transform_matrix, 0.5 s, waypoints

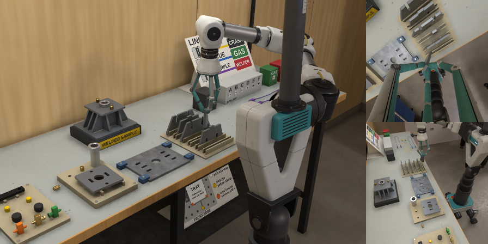R 444 -135 174, 0 0 -100, -84 -54 0, 3, tips 0 -10 199, 5 5 198, -3 5 198. Base. Camera -667 916 868, 69 -58 -44, -64 -77 2
matrix: 0.542 -0.840 0.001 0.444 -0.840 -0.542 0.002 -0.135 -0.001 -0.002 -1.000 0.174; gripper: 0.003; thumb: 0.000 -0.010 0.199; index: 0.005 0.005 0.198; middle: -0.003 0.005 0.198
base: 0.000 0.000 0.000

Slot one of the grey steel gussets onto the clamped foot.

matrix: 0.950 -0.311 0.012 0.458 -0.311 -0.950 0.011 -0.074 0.009 -0.014 -1.000 0.177; gripper: 0.014; thumb: 0.000 0.011 0.191; index: -0.008 -0.010 0.190; middle: 0.010 -0.013 0.189
